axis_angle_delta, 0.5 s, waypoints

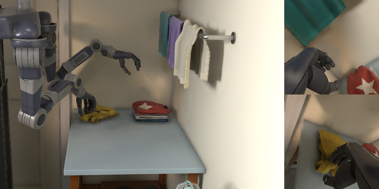R 272 256 59, 4 7 -100, 48 87 8, 35, tips 15 22 124, 21 72 125, 4 72 125, -12 72 122, -28 75 109. L 531 342 264, 47 0 -88, -88 0 -47, 35, tips 15 -22 124, 21 -72 125, 4 -72 125, -13 -73 122, -28 -74 109. Base. Camera 312 -1672 740, 13 95 -29, 99 -12 5

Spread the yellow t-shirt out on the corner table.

right position: -0.1 0.1 -3.7; rotation: 0.90 0.38 0.23 0.2; gripper: 3.5; thumb: 0.0 -0.1 0.0; index: 0.0 0.0 0.0; ring: 0.0 0.0 0.0; little: 0.0 0.0 0.0
left position: 0.0 0.0 0.0; gripper: 3.5; thumb: 0.0 0.0 0.0; index: 0.0 0.0 0.0; middle: 0.0 0.0 0.0; ring: 0.0 0.0 0.0; little: 0.0 0.0 0.0
base: -0.1 0.0 0.0
